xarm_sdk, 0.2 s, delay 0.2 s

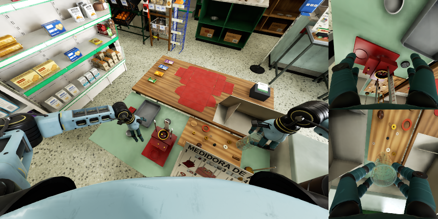R 279 -431 307, 1 -1 -100, 96 -28 1, 34, tips 19 -25 130, 19 26 131, -19 30 131, -19 -29 131. L 397 137 161, -2 -25 -97, 100 -6 0, 112, tips 19 66 131, 19 -66 131, -19 -66 131, -19 66 131. Base. Camera 123 -3 803, 55 -1 -84, -2 -100 0
right.set_servo_cartesian([279.4, -431.1, 307.0, 179.6, 0.4, 73.7])
right.set_gripper_position(261)
right.move_thumb(19.2, -24.6, 130.2)
right.move_index(18.6, 25.9, 130.9)
right.move_middle(-18.6, 29.9, 131.1)
right.move_ring(-18.6, -29.1, 130.9)
left.set_servo_cartesian([397.4, 136.8, 160.5, -179.8, 14.7, 86.6])
left.set_gripper_position(850)
left.move_thumb(18.6, 66.1, 131.0)
left.move_index(18.6, -66.1, 131.0)
left.move_middle(-18.6, -66.1, 131.0)
left.move_ring(-18.6, 66.1, 131.0)
base.move(0.0, 0.0, 0.0)

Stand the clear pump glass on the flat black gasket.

right.set_servo_cartesian([302.3, -327.2, 349.7, 180.2, -0.1, 92.5])
right.set_gripper_position(147)
right.move_thumb(18.3, -10.3, 125.6)
right.move_index(18.6, 2.4, 122.5)
right.move_middle(-18.6, 3.9, 123.1)
right.move_ring(-18.6, -3.6, 122.1)
left.set_servo_cartesian([397.0, 136.6, 160.4, -179.9, 14.7, 86.6])
base.move(0.1, 0.0, 0.0)
